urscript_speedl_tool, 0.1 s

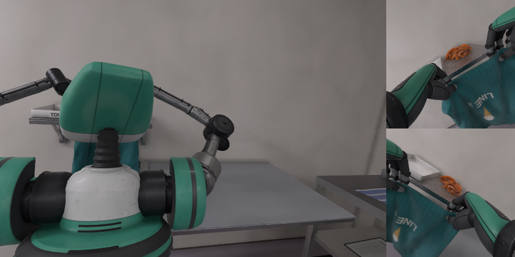R -280 144 939, -27 92 30, -28 -37 89, 3, tips 13 43 123, 25 58 126, 4 63 127, -12 57 120, -28 54 109. L -432 145 899, 11 91 41, 13 39 -91, 0, tips 23 -46 122, 15 -60 126, 4 -53 125, -12 -49 122, -28 -52 109. Base. Camera 1354, 2 19 98, 100 -9 0

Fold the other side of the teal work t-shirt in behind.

speedl(in_tool([0.000, 0.000, 0.000, 0.00, 0.00, 0.00]), a=5) # right
rq_move(255) # right
set_thumb([0.000, 0.000, 0.000]) # right
set_index([0.000, 0.000, 0.000]) # right
set_middle([0.000, 0.000, 0.000]) # right
set_ring([0.000, 0.000, 0.000]) # right
set_little([0.000, 0.000, 0.000]) # right
speedl(in_tool([0.000, 0.000, 0.000, 0.00, 0.00, 0.00]), a=5) # left
rq_move(255) # left
set_thumb([0.000, 0.000, 0.000]) # left
set_index([0.000, 0.000, 0.000]) # left
set_middle([0.000, 0.000, 0.000]) # left
set_ring([0.000, 0.000, 0.000]) # left
set_little([0.000, 0.000, 0.000]) # left
set_base([0.007, -0.179, -0.01])
